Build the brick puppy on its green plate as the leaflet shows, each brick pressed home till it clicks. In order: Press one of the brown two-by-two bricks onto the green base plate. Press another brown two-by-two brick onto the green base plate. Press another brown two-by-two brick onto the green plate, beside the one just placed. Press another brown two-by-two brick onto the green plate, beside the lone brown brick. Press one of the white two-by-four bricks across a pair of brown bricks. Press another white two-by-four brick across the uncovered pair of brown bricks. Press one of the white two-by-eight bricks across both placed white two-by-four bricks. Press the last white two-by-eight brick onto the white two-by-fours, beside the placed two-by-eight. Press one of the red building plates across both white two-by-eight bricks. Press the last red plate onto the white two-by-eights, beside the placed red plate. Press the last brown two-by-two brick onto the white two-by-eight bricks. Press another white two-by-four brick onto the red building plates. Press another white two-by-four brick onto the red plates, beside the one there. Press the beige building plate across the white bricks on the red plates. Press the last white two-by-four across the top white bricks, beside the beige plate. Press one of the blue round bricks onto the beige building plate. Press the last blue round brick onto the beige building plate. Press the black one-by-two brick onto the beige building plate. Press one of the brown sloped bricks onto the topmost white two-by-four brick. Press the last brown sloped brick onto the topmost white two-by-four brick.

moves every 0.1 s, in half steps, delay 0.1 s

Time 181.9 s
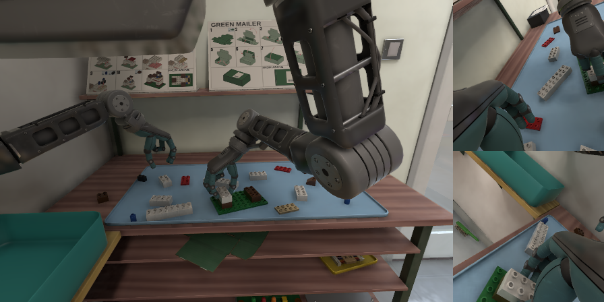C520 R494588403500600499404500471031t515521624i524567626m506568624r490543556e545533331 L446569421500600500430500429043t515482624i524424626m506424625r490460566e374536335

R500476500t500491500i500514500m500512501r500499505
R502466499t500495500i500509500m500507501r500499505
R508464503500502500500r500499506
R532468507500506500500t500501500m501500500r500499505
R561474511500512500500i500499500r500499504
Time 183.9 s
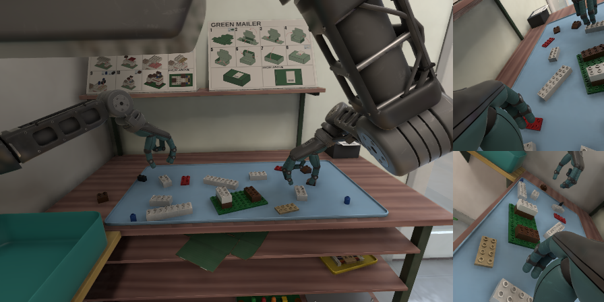C520 R557586412500600499401500513049t515515624i524579625m507578625r490540566e563524329 L446569421500600500430500429043t515482624i524424626m506424625r490460566e373536335

R500502500
hold
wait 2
R500510500503500501500
R502520499
R502532499503502501500
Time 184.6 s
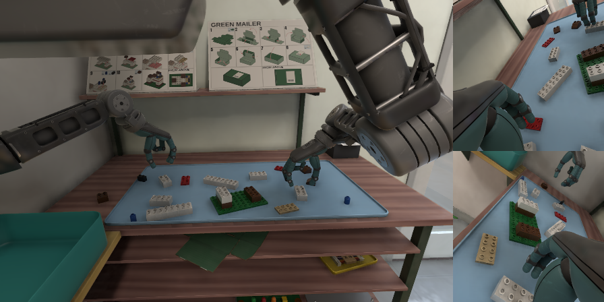C520 R557588412500600500401500513049t515515624i524579625m507578625r490540566e562524329 L446569421500600500430500429043t515482624i524424626m506424625r490460566e374536335

R500536500
R498530501
R498518501
hold
hold
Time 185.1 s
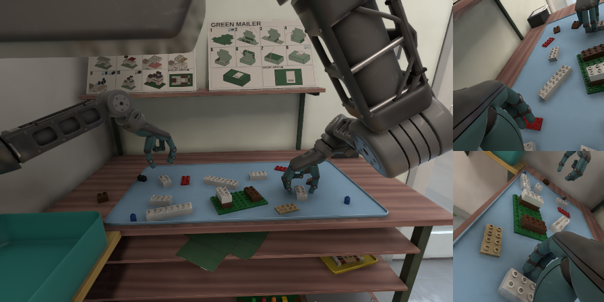C520 R557594412500600500401500514049t515515624i524579625m507578625r490540566e561525330 L446569421500600500430500429043t515482624i524424626m506424625r490460566e374536335

hold
R502502499499500498500t500505500i500495500m500495500
R502504499
R502504499t500505500i500495500m500495500
Rt500504500i500495500m500495500
Rt500503500i500495500m500495500
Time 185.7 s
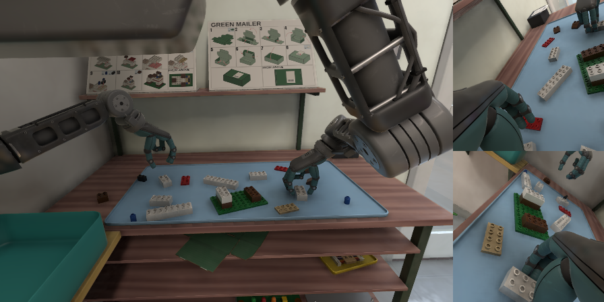C520 R557595412500600500401500514037t515520624i524572625m507572625r490540566e561525330 L446569421500600500430500429043t515482624i524424626m506424625r490460566e374536335

Rt500503500i500495500m500495500
Rt500504500i500495500m500495500
Rt500504500i500495500m500495500
Rt500501500i500499500m500499500
Rt500506499i499498499m500498499r500500499
Rt501512498i499495499m499496498r500500497
Rt501515496i499493498m499494497
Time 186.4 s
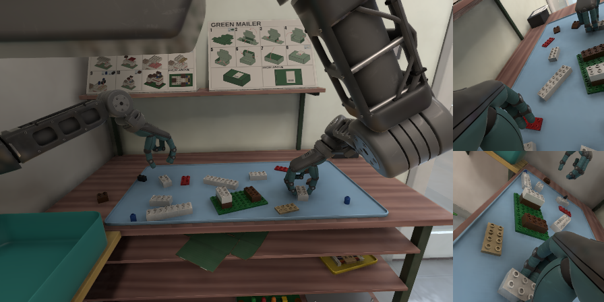C520 R557595412500600500401500514029t515523624i524567625m507567625r490540565e561525330 L446569421500600500430500429043t515482624i524424626m506424625r490460566e374536335

Rr500500497
R500492500t501515497i499491498m500492498r500500497
R500478500t501514497
R496460500500498500500r500500497
R487444500500494500500
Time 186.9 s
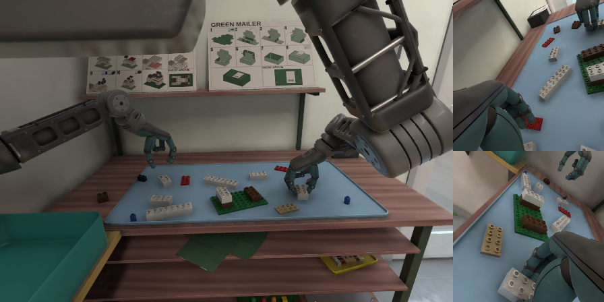C520 R557592412501600500401501514027t515524624i524566626m506566625r490540560e562524329 L446569421500600500430500429043t515482624i524424626m506424625r490460566e374536335

R466438499500488500500i499493498r500501497
R438444497500478500500
R415460494498472501500e489508505
R402472494498468501500r500501499 L498500501
R397484494498466501500
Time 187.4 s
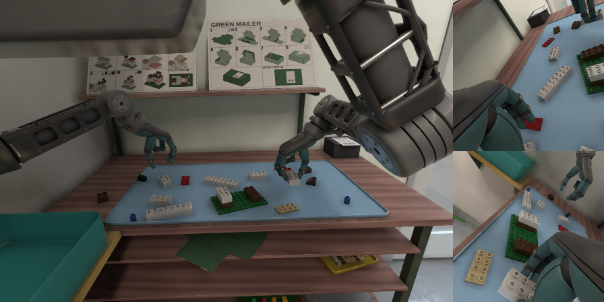C520 R544579411501600500400501498027t515524624i524566626m506566626r490541557e561525329 L446569421500600500430500429043t515482624i524424626m506424625r490460566e374536335

R397492494500466500500
R407504496501468502500r500501499
R418514495499474503500
R443522497498480501500
R466530499500488500500
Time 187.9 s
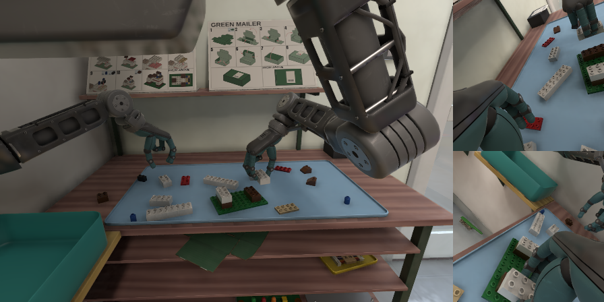C520 R521580410500600500404500471027t515524624i524566626m506566626r490543556e556527335 L446569421500600500430500429043t515482624i524424626m506424625r490460566e373536335

R486530498
R495520498
R500510500
hold
hold
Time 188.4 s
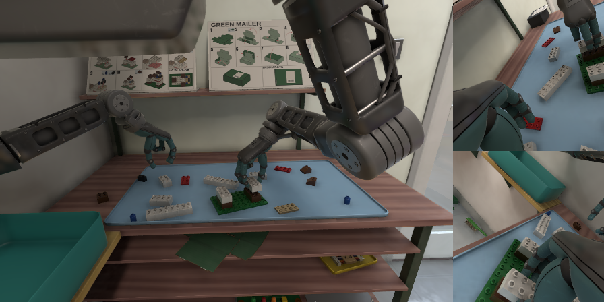C520 R518585410500600500405500468027t515524624i524566626m506566626r490543556e555528336 L446569421500600500430500429043t515482624i524424626m506424625r490460566e373536335

hold
R499506498500498500500
R496510497
R496512497
R497512499
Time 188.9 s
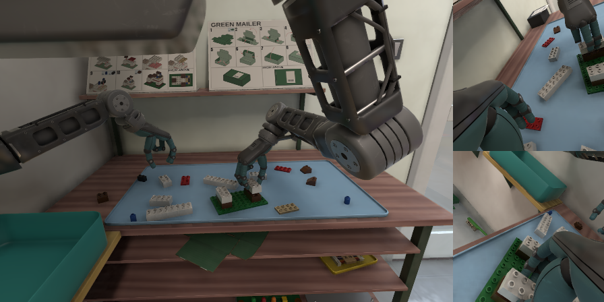C520 R517586410500600500406500467027t515524624i524566626m506566626r490543556e554528336 L446569421500600500430500429043t515482624i524424626m506424625r490460566e373536335

R499510498
R500508500
hold
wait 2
R501504497t502524493i499488496m499489495r500500501
R500510496t503533488i498484495m499484493
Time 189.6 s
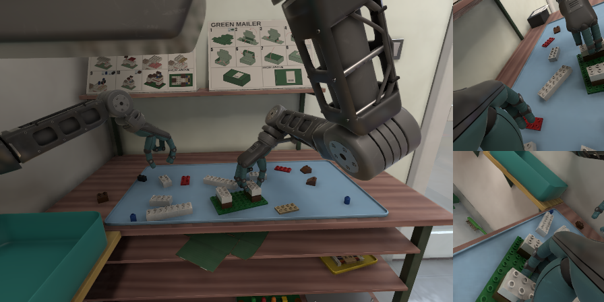C520 R517588410500600500406500467027t515524624i524565625m506565625r490543556e554528336 L446569421500600500430500429043t515482624i524424626m506424625r490460566e373536335

R501514493t504534488i498484495
R500518491t504534487i498483494m500484493
R499520489r500500499
R500520487498498501500
R500518487
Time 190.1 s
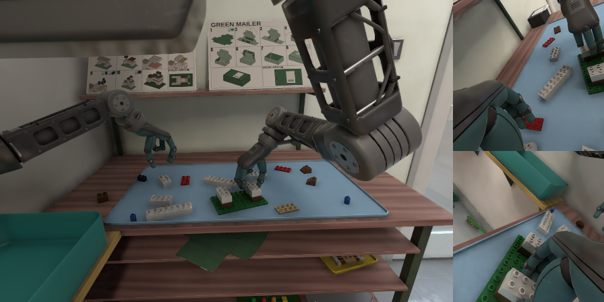C520 R517589410500600501406500467026t514524624i524565625m507565625r490543556e554529335 L446569422500600500430500429043t515482624i524424626m506424625r490460566e373536335

R500522487
R499522485497500499500
hold
hold
R501510493t503527492i498488496m499488496
R502502499t501509498i499496499m499496499
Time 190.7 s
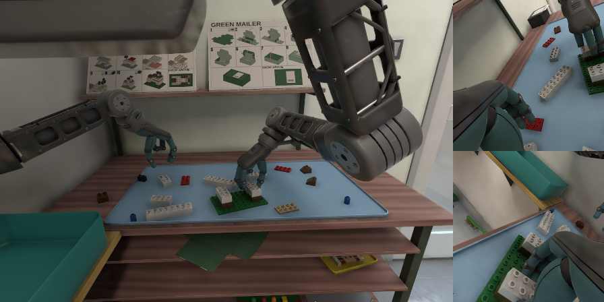C520 R517589410500600501405500467026t514524624i524564625m507564624r490543555e554529335 L446569422500600500430500429043t515482624i524424626m506424625r490460566e373536335

R502500499t500499500i500501500m500501500
R502498499t500497500i500503500m500503500
R502488499t500496500i500504500m501504500
R500476500t500490500i500513500m500513500r500498505
R498466501500498500500t500493500i500511500m500511500r500499505
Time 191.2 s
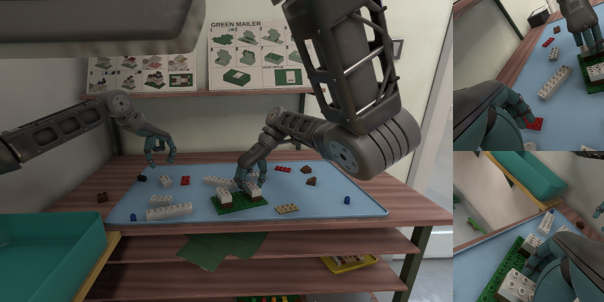C520 R517588410500600500406500467033t514521624i524568625m507568625r490543555e554528336 L446569421500600500430500429043t515482624i524424626m506424625r490460566e373536335

R494462505500494500500m499507500r500499506
R480466523500480500500t501500500r500499505
R462474541500466500500r500499505
R443484561500452500500
R433494568498444501500e452480621
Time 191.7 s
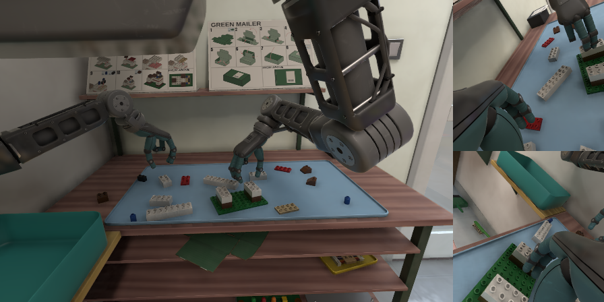C520 R512579415500600500412500452050t515514624i524579625m506579625r490540565e552527348 L446569421500600500430500429043t515482624i524424626m506424625r490460566e373536335

R431500569497440499500e445468629
R435504567499440498500e441458622
R442512559500448500500e438456606
R451520550500456500500e435460585
R466528536500468500500
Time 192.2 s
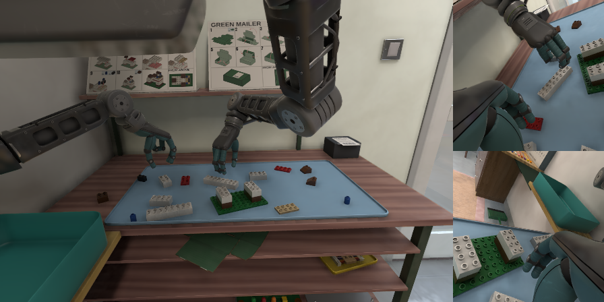C520 R496581432500600499445499416050t515514624i524579625m506579625r490540566e537517377 L446569421500600500430500429043t515482624i524424626m506424625r490460566e373536335

R476532525502480499500
R488526512502490499500
R495518504
hold
hold
